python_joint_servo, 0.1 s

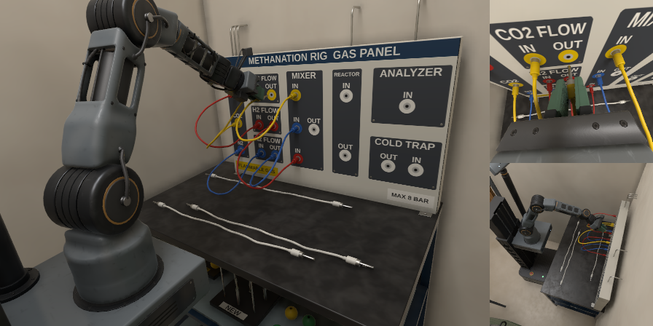R joints -13 23 92 110 -21 70, 683 81 339, 84 -15 -52, -7 -98 17, 14. Torso joints 512. Base. Camera -157 -483 485, 74 57 -35, 58 -81 -10
arm.servo_j([-0.231, 0.410, 1.608, 1.927, -0.371, 1.215])
arm.gripper.move(0.014)
torso.move(0.512)
base.move(0.000, 0.000, 0.000)

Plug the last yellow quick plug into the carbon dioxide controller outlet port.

arm.servo_j([-0.226, 0.432, 1.575, 1.956, -0.370, 1.182])
arm.gripper.move(0.000)
